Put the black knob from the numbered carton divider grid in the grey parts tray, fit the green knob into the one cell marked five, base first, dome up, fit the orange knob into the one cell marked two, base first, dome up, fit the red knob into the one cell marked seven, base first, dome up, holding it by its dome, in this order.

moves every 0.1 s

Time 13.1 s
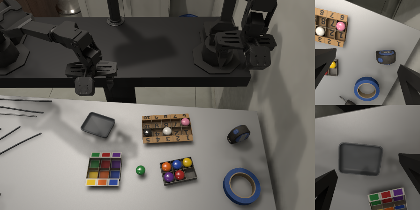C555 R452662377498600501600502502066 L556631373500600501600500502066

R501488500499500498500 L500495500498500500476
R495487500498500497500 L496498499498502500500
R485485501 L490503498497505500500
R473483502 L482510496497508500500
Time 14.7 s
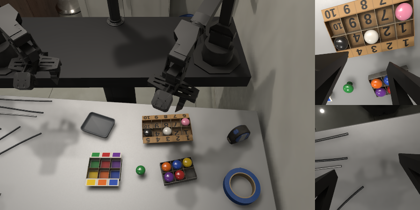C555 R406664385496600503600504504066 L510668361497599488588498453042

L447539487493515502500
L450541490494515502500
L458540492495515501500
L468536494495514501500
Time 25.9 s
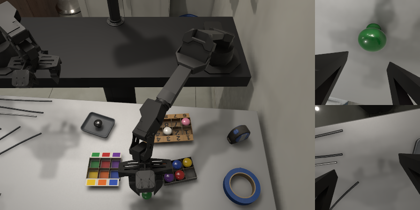C555 R406663385497600503600503504066 L493691301506584447600495504043

L495510502
L496506502
L497501501
L498498499
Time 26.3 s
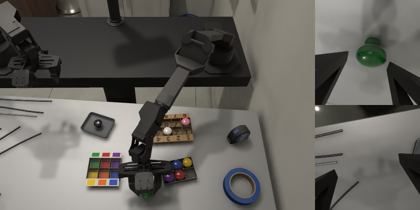C555 R406663385497600503600503504066 L492696302507585448600495504043

hold
hold
L498494498498501501485
hold
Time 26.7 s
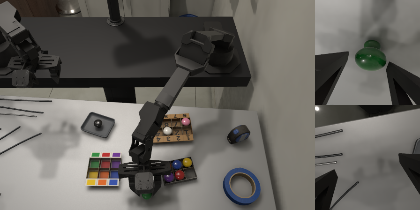C555 R406663385497600503600503504066 L492697302507585448600494504041

hold
L498493499499500501495
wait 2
L497473497497499502500
L495455497496497503500
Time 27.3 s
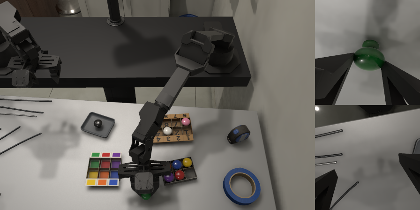C555 R406663385497600503600503504066 L492697302506584447600494503031

L496444505495491503500
L496437516495485504500
L495439533494481504500
L495451548495481503500
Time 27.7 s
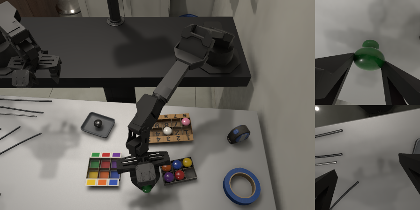C555 R406663385497600503600503504066 L493690305512585448599495515031

L495464557495481502500
L496472561495481502500
L499476562496481502500
L501477563496481503500
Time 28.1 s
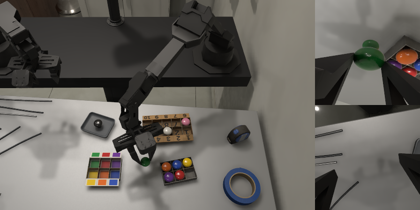C555 R406663385497600503600503504066 L492685327525584451591497542031

L502478563496480503500
L501481562496480503500
L501486556497480503500
L500491548497481503500
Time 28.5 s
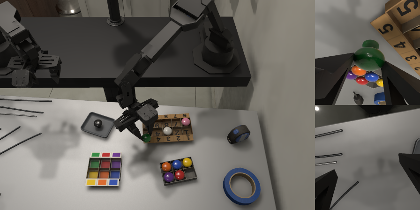C555 R406663385497600503600503504066 L492685347534584457578499562031

L500495533498486503500
L500497519498491503500
L499494508
hold
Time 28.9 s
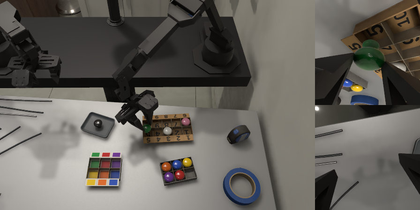C555 R406663385497600503600503504066 L492688356539584462570500572031

hold
hold
L499501499499501501500
L501514499
L501520499499501500500
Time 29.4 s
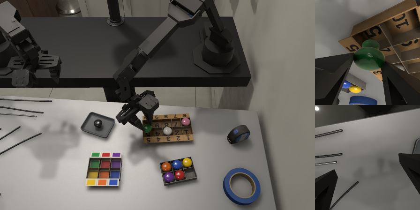C555 R406663385497600503600503504066 L492689357539584462569500572031

L501520498
L500512498
L499506498499501501510
L499500498499501501507
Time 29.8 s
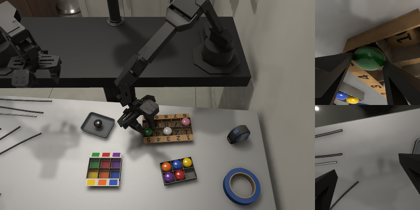C555 R406663385497600503600503504066 L493696357539584462570500572040

L499496498
hold
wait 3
L497479497498499502500
L495464494497499503505
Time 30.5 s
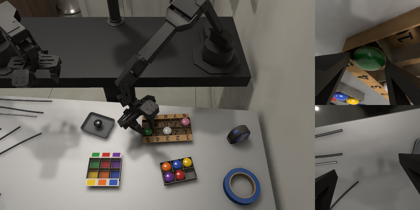C555 R406663385497600502600503504066 L493696357540584462570499571038

L499453484497497503500
L505447471496496504500
L517460456497494503500
L527476445498494501500
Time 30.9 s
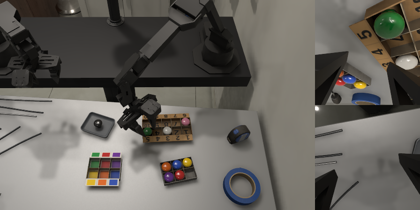C555 R406663384497600502600503504066 L496686349541583463568500573043

L531488438498493501500
L532498438499494500500
L527499443498494501500
L522499451498495501500
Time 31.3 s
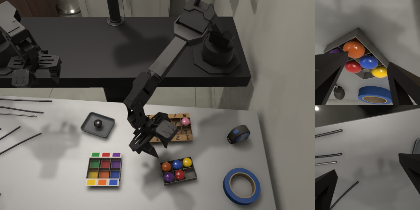C555 R406663385497600502600503504066 L505687333543583466564499577043

L513501463
L506502475
L501500486497500502500
L498496492
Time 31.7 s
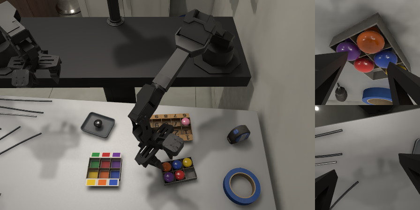C555 R406663384497600502600503504066 L510690324544583467561499579043

L497493494497500502500
hold
hold
L500499497
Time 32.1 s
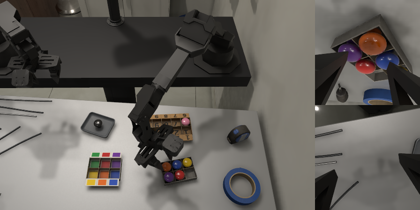C555 R406663384497600502600503504066 L509690324544583466561500579043

L501506498499500500500
L502510498
L503510498
L503505498
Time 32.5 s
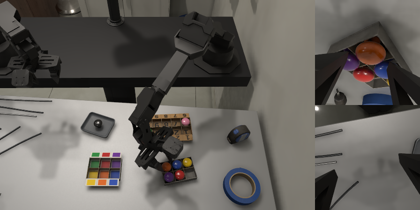C555 R406663384497600502600503504066 L509694324544583466561500579043

L502502497
hold
hold
hold
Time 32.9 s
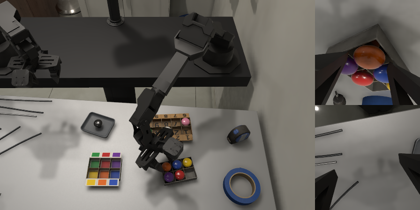C555 R406663384497600502600503504066 L510695324544583467561499579043

L501496497499500500485
hold
hold
L501495498499499501494
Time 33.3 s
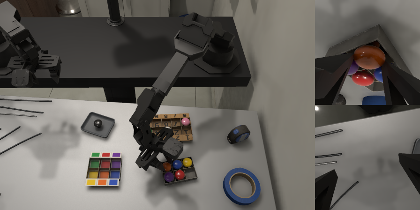C555 R406663384497600502600503504066 L510695324544583466561499579031

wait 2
L499476495497499502500
L499458495496500503500
L501449504496502503500
L503443516495504503500
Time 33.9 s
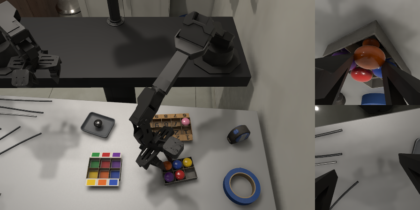C555 R406663384497600502600503504066 L510694324545583467562498579031

L509455534496505503500
L512471548497506502500
L514482557497506502500
L515488560497506502500
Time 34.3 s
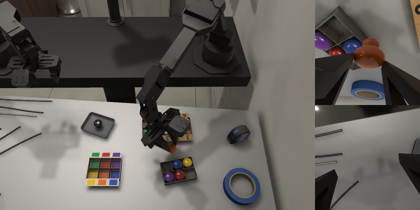C555 R406663384497600502600503504066 L515685338542584465565499576031

L514492554498506502500
L511495546498506502500
L508498532498505502500
L504498519
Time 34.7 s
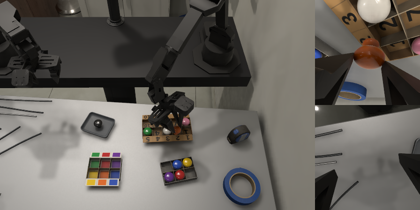C555 R406663384497600502600503504066 L519687355540584463569499572031

L501496508
hold
hold
hold
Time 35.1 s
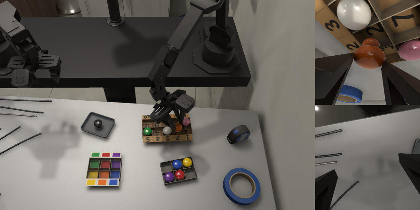C555 R406663384497600502600503504066 L520689358540584463570499571031

L497501500498501501500
L497513502499501501500
L497518503
L497518503
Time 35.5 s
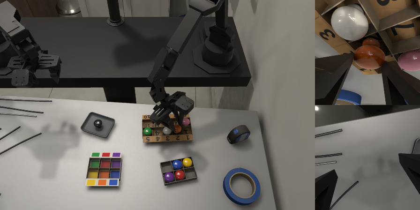C555 R406663384497600502600503504066 L519693358539584462570499571031

L498511501
L498505499499501500510
L499500499499501500507
L499498499
